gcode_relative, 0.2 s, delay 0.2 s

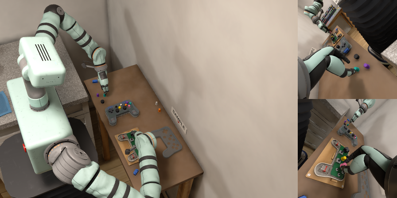R 360 -80 67, 0 0 -100, 26 96 0, 2, tips 13 28 104, 13 48 106, 6 37 55. L 340 310 48, -1 0 -100, 0 100 0, 12, tips 13 -22 105, 12 -56 105, 5 -37 62. Base. Camera 4 -836 1452, 29 55 -78, 90 -44 3

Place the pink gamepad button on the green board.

T1 G91 G1 X0.3 Y0.1 Z-3.5 A0.0 B0.0 C0.0 S0.0
T2 G91 G1 X0.2 Y0.4 Z-0.2 A0.0 B0.0 C0.0 S11.8
